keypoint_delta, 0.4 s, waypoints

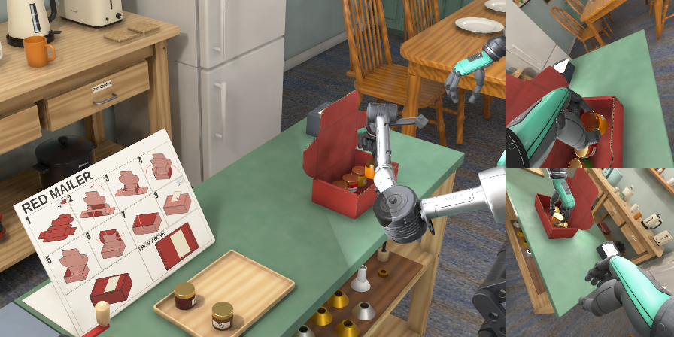R 615 789 1766, 0 100 0, -100 0 6, 31, tips 15 24 125, 21 70 125, 4 70 125, -12 70 121, -27 72 109. L 345 899 1579, 0 100 0, -7 0 -100, 23, tips 15 -21 124, 14 -72 125, 6 -45 63, -10 -43 56, -22 -42 50. Base. Camera 1805, 1 50 86, 100 -1 0

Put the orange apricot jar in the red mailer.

R500500500495500500504500499t500500500r500499500l500500500 L501536498501499516499499486t501481496i503518495m500500500r500500500l500500500 B500500500
